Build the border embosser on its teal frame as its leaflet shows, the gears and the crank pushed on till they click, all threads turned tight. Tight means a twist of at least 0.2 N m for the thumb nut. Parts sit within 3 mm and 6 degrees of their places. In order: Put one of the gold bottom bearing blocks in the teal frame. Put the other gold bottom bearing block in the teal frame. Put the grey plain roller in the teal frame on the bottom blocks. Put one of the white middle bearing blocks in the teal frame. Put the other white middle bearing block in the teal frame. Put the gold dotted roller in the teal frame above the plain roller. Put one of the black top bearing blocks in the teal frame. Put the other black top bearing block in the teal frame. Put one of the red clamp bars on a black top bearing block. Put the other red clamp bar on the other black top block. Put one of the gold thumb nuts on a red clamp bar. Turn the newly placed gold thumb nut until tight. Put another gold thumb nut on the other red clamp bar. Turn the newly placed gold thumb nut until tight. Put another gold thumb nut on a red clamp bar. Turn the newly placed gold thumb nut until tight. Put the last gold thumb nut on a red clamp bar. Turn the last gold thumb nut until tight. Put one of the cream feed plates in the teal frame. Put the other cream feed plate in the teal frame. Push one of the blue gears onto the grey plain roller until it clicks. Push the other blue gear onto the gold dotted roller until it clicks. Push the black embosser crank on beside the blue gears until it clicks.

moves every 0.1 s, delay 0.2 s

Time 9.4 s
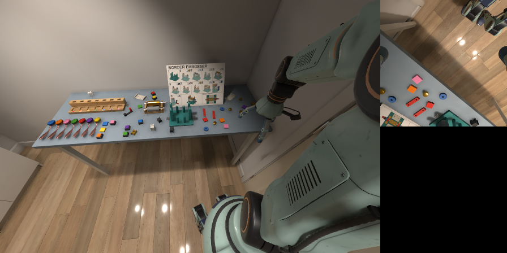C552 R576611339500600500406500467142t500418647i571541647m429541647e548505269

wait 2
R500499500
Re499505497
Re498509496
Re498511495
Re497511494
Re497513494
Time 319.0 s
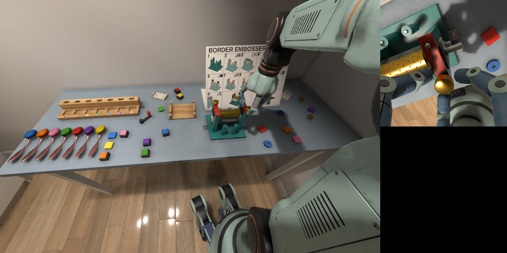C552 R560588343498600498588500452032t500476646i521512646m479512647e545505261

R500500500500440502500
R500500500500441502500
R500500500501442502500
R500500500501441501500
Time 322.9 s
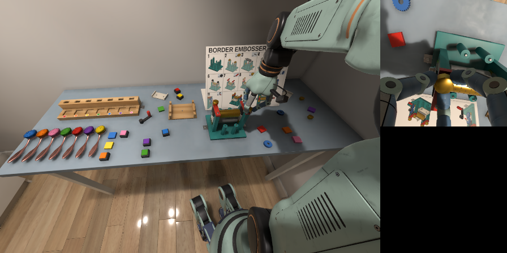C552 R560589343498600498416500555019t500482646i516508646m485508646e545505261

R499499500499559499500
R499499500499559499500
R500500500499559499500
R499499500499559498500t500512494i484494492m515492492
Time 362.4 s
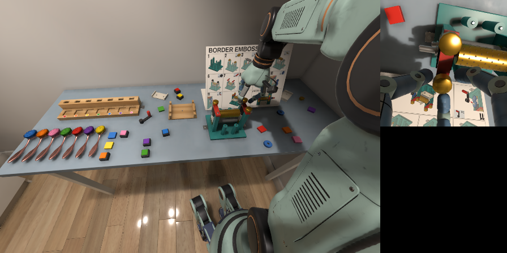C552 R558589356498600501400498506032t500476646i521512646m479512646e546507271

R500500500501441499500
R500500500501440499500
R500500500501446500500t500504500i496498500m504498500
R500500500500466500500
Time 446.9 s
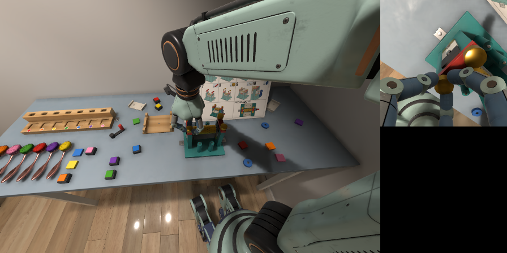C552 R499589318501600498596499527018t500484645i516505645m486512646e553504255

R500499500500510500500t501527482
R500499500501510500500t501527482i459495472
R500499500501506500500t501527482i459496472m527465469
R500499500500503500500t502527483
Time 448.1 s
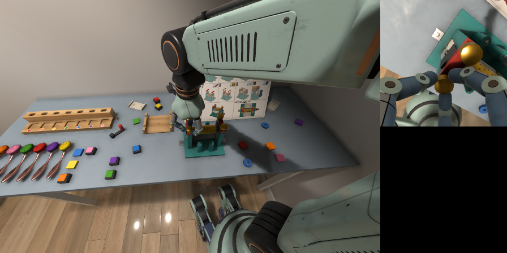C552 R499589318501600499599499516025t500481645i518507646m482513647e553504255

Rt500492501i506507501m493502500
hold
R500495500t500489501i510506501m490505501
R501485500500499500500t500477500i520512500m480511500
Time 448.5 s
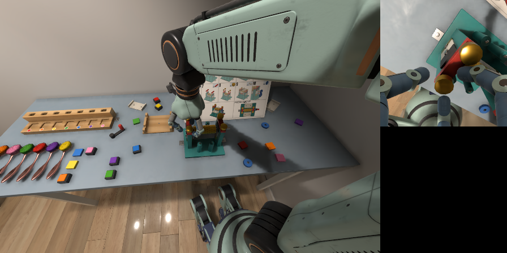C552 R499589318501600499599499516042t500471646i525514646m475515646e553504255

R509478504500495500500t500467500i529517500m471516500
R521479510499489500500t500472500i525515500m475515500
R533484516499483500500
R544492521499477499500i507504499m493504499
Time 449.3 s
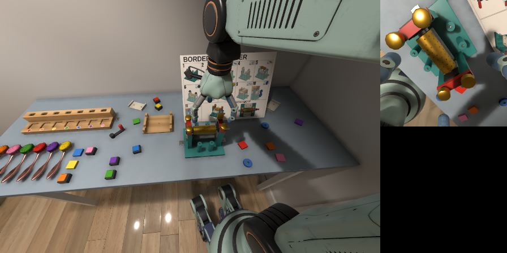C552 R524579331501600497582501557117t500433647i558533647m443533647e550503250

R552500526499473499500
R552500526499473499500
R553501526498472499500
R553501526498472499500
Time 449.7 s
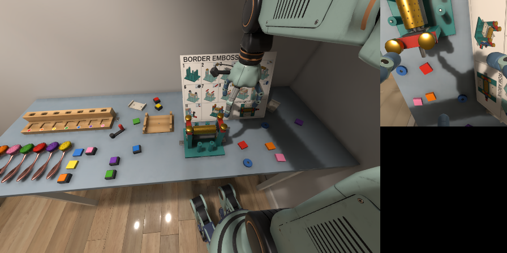C552 R551579343503600496547502588117t500433647i558533647m442533646e545504258

R553501527498473499500
R553501527498473499500
R554501527498472499500
R553501527498473499500
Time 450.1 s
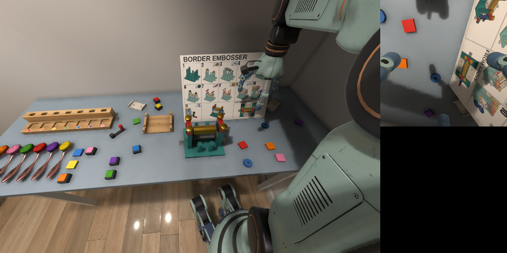C552 R571579353504600494512505599117t500433647i558533647m442533646e548508272

R552500526498473500500
R552501526498472500500
R553501527498472500500
R554501527497473500500
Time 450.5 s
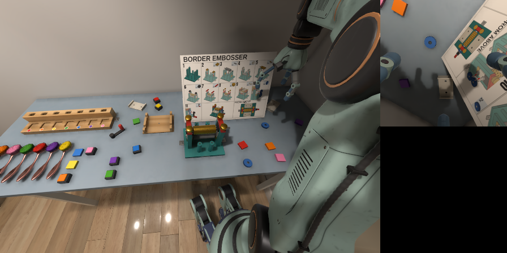C552 R597579366506600493466509594117t500433647i558533647m442533646e557514288

R553505527497473500500
R550513526498474500500
R540526521498479500500
R523540513499488500500
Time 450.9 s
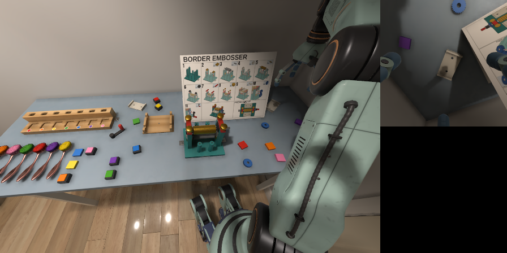C552 R619582376508599492433511573117t500433647i558533647m442533646e572527304

R510543506500495499500
R503536502
R500527501
R500520501
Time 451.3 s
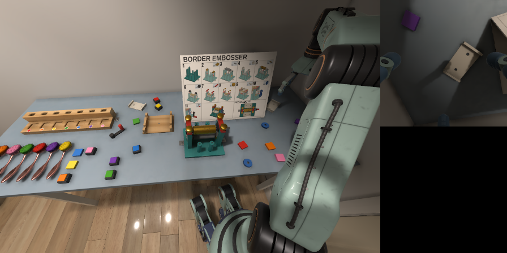C552 R624599379509599491428512568117t500433647i558533647m442533646e575532308

R500514500
hold
R499501500
hold
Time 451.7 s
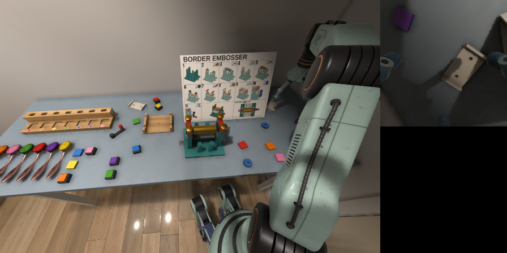C552 R624603379509599492428512568117t500433647i558533647m442533646e575532308

hold
hold
R499509499
R498519498500502500500
R498525498500503500500
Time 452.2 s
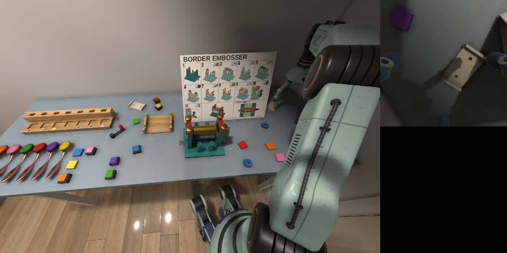C552 R623605379509599492428512568117t500433647i558533647m442533646e575532308

R498527498500502501500
R498524499500502501500
R499518499
R499513500
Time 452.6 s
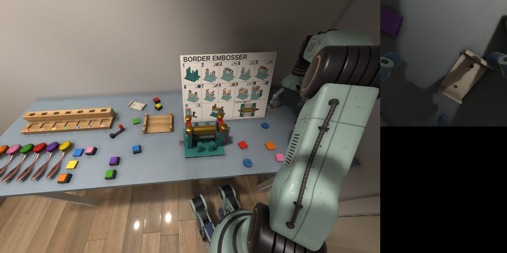C552 R622616378508599491430512571117t500433647i558533647m442533646e575534309

R500510500
R500508500
R500505500
R500502500
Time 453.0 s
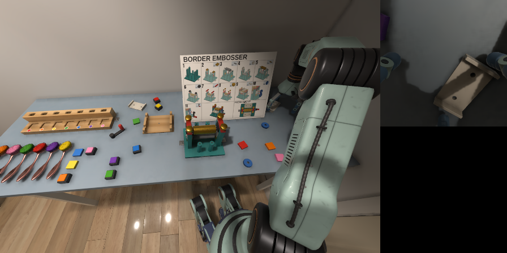C552 R622621378508599491431512571117t500433647i558533647m442533646e575535310

R500501500
Rt500508500i495497500m506497500
Rt500513500i489494500m511494500
Rt500507500i499499500m501499500
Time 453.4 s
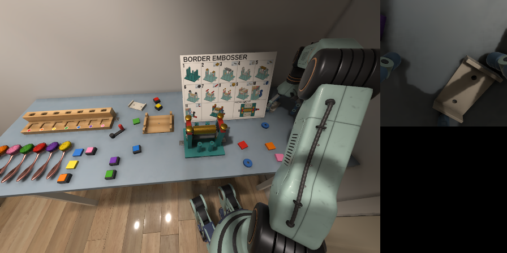C552 R622621378508599491431512571115t500435647i557533647m443533646e575535310

Rt500508500i489493501m511493501
Rt500519498i473484497m527484497
Rt500533494i455475488m544475488
Rt500531493i454476485m546476485
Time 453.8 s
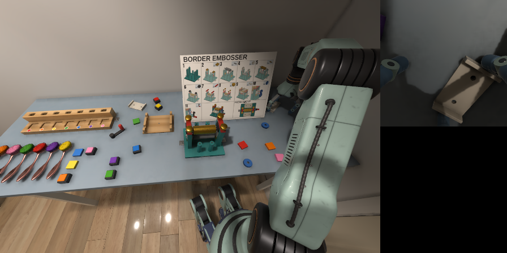C552 R622621378508599491431512571092t500449647i550526647m451525647e575535310

Rt500485501i499505500m501505500
Ri500512500m500513500
Rt500474504i499515500m500516500
Ri498509500m502510500
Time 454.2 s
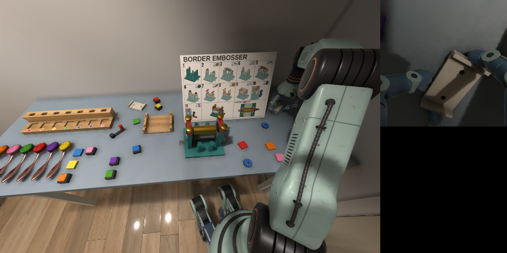C552 R622621378508599491431512571086t500455646i550520647m450520646e575535310

Ri495508500m504508500
Ri495506500m506506500
R500498500i494503500m506503500
R500496500i494500500m507500500
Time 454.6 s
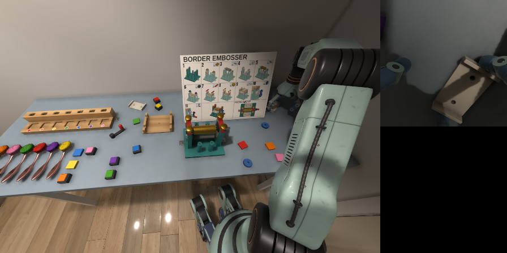C552 R622621378508599491431512571099t500446647i550532646m450532646e575535310

R500494500i493498500m507498500
R500492500i492497500m508497500
R500489500i491496500m509496500
R500489500i491495501m509495501
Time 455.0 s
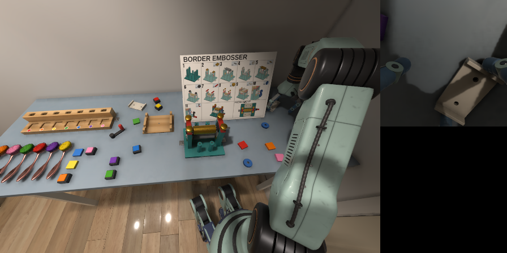C552 R622619378508599491431512571099t500446647i550532646m450533646e575534310

R500493500i490495501m510494501
Ri490495501m510494501
Ri489495500m511495500
Rm511496500
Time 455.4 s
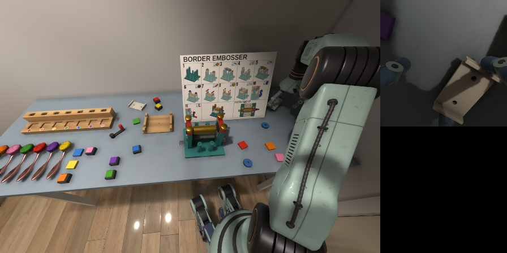C552 R622616378508599491431512571097t500446647i550529647m450529647e575533309

Ri488496500m512496500
Ri488497500
Ri487497499m513497499
hold
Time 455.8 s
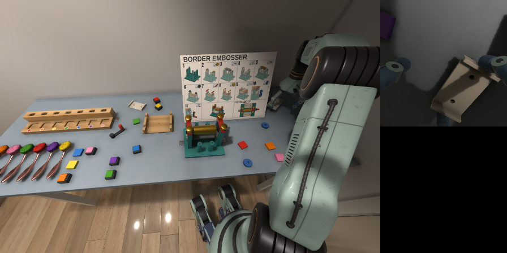C552 R622616378508599491431512571095t500446647i550527647m450526647e575533309

R500501500i486497499m514498499
hold
R500500500i485498499m515498499
hold
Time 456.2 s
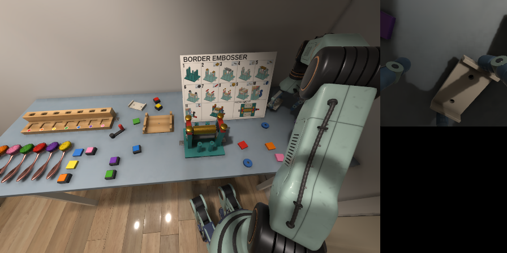C552 R622616378508599491431512571095t500446647i550526646m451526646e575534309

R500494500i484498499
R500484500m516499499
R500473499i483498499
R500464499m517499499
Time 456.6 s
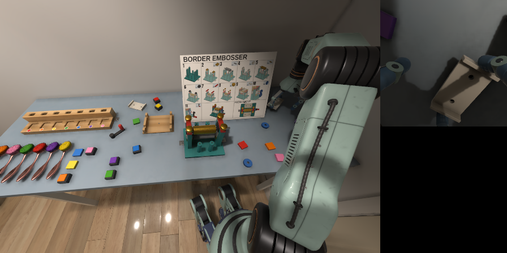C552 R622613378508599491431512571095t500446647i549527646m451526646e574533309

R500455500i482498499
R500447500m518499499
R500443500i481499499
R500442500m519498499
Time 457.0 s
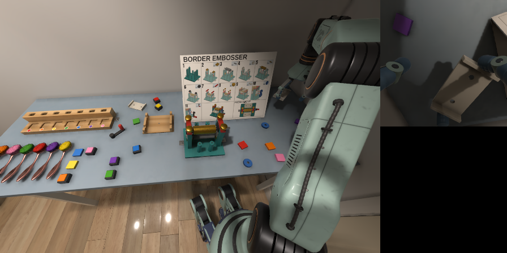C552 R622594378508599492430512571095t500446647i549527646m451527646e574531307

R499442498i480499499
R497444494m520498499
R488456489500496500500i480498498
R474477484500487501500i479497498m521498498
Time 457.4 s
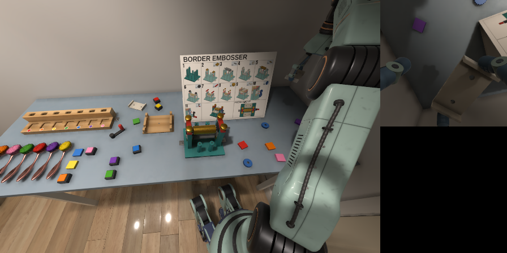C552 R621566376508599492430512570095t500446647i549528647m451528647e578534308

R463492481499480502500
R454498482499474503500i478497498m522497498
R448500483499469504500
R444500483500466504500
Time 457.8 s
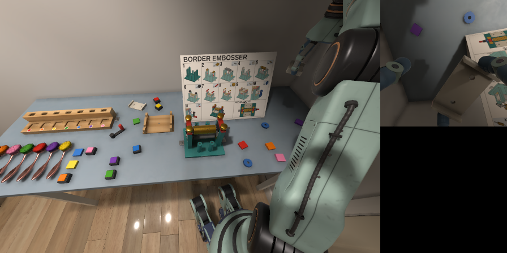C552 R604562369507600494410509543095t500446647i549528646m451528647e566521297

R444499483500466503500i477497498m523497498
R445499483500466503500
R445500481500465503500m524497498
R446500477500465503500i476496498
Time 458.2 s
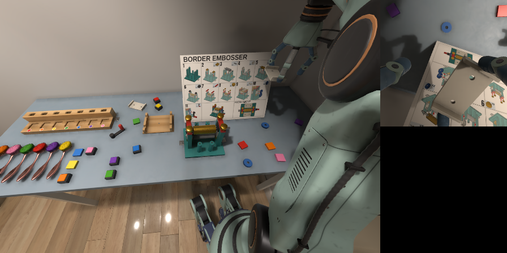C552 R582562362506600497400506499095t500446647i549528646m451528647e552511281

R448499473500465502500i476496497m525496497
R451499471501466502500i475496497
R452500468501465502500
R452500466501465502500m526496497
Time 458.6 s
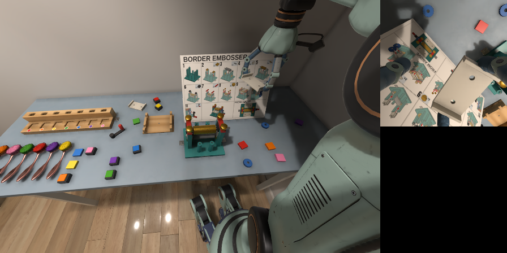C552 R559562351505600501414504448095t500446647i549528646m451528646e545506264

R452499466501466501500i474496497
R453499467501466501500m527496497
R453500467501466501500i473495497
R453502467501466500500
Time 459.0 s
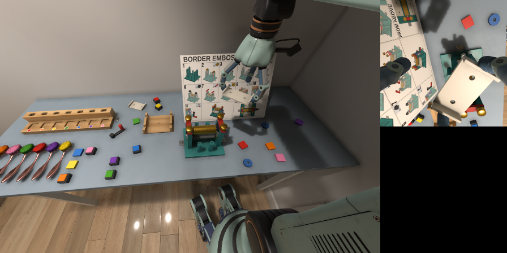C552 R538562336503600505453506412095t500446647i549528646m451528646e548503247

R454506468501467500500m528495497
R462521473501472500500i472495496m528495496
R473538481500481501500
R484548491500489501500m529495496
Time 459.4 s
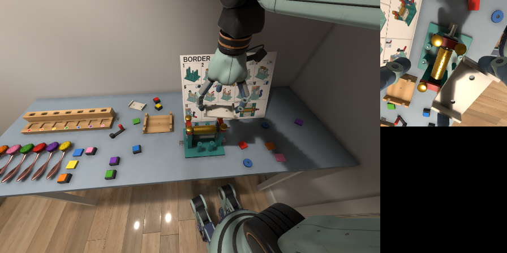C552 R519567323502600508499508400095t500446647i549528646m451528646e558503240

R494550498i471495496
R499544500m530495496
R500533501
R500524501i470495496
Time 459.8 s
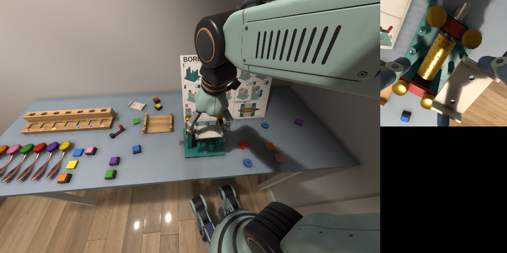C552 R515589320500600508509508401095t500446647i549528646m451528646e558503242

R500518500i470494496
R500511500m531494495
Ri469494495
Rm532494495
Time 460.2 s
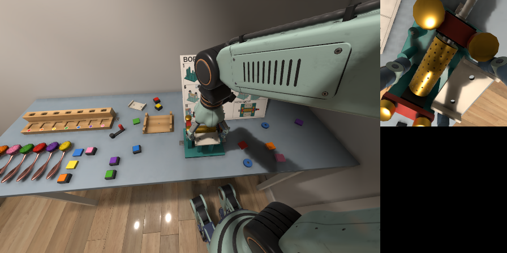C552 R514596320500600508508508401095t500446647i549527646m451527646e557503244

Ri468494495
hold
R500503500m533494495
R501508500i467494495
R501510500500500499500
R500509501
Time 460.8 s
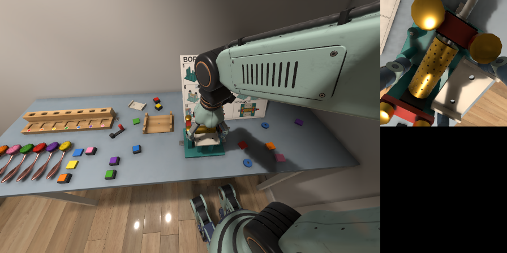C552 R515596320500600508508508401095t500446647i549528646m451527646e557503245

R500507501i466494495m534494495
R501506500i466493494m534494494
Rm535494494
R500501500i465493494
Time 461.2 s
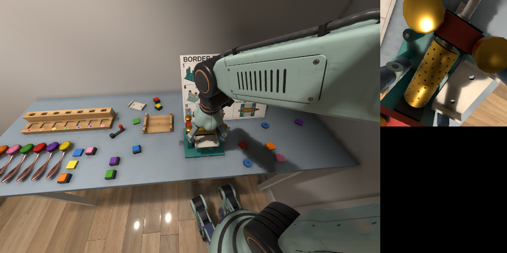C552 R515600320501600508508508401095t500446647i549528646m451527646e556503246

R500500500501500500500
Rm536493494
Ri464493494
hold
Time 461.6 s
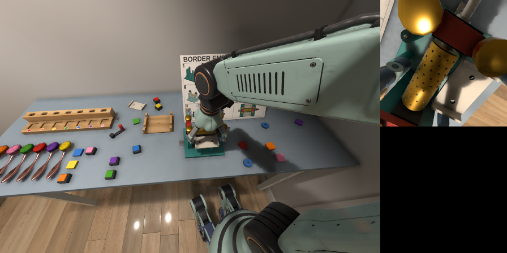C552 R515601320501600509508509401095t500446647i549527646m451527646e556503246

R499500501
Ri463493493m537493493
R500501500
hold
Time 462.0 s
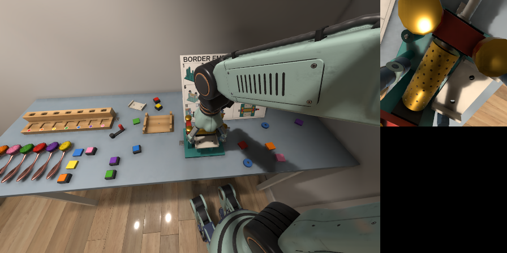C552 R515601321501600509508509401095t500446647i549528646m451527646e556503246

R500500500m538493493
Ri462492493
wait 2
R500500500499499500500i461492492m539493492
R500501500
R500502500
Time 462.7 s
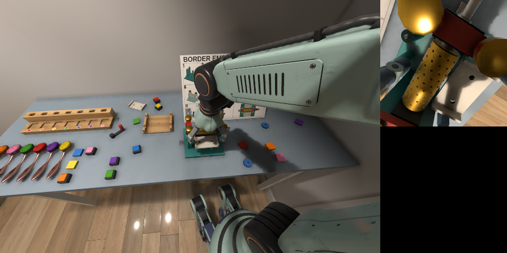C552 R515601320501600509509509401094t500446647i549527646m451527646e556503246

R500503500i460492492m540492492
R500503500
R500503500
R500504500i459492492m541492492
